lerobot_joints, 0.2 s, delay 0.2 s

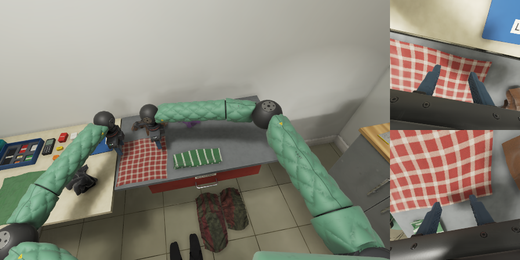R joints 98 5 -97 75 -81 86 -13, 828 207 825, -1 -1 -100, 99 -14 -1, 54. L joints 97 54 -95 89 -87 90 117, 858 407 824, 0 0 -100, 99 -14 0, 54. Torso joints 452. Base. Camera 145 148 1645, 64 -13 -75, -28 -96 -7
{"right_j1.pos": 97.7, "right_j2.pos": 4.7, "right_j3.pos": -96.6, "right_j4.pos": 74.8, "right_j5.pos": -81.4, "right_j6.pos": 86.3, "right_j7.pos": -12.7, "right_grip.pos": 49, "left_j1.pos": 96.7, "left_j2.pos": 54.0, "left_j3.pos": -95.1, "left_j4.pos": 89.1, "left_j5.pos": -86.6, "left_j6.pos": 90.1, "left_j7.pos": 117.1, "left_grip.pos": 49, "t1.pos": 451.6, "forward.pos": 0.0, "left.pos": 0.0, "turn_left.pos": 0.0}

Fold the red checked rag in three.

{"right_j1.pos": 95.6, "right_j2.pos": 4.7, "right_j3.pos": -97.8, "right_j4.pos": 74.7, "right_j5.pos": -82.9, "right_j6.pos": 84.5, "right_j7.pos": -12.5, "right_grip.pos": 49, "left_j1.pos": 94.1, "left_j2.pos": 53.6, "left_j3.pos": -95.5, "left_j4.pos": 88.8, "left_j5.pos": -87.9, "left_j6.pos": 87.7, "left_j7.pos": 116.8, "left_grip.pos": 49, "t1.pos": 451.8, "forward.pos": 0.0, "left.pos": -0.1, "turn_left.pos": 0.0}
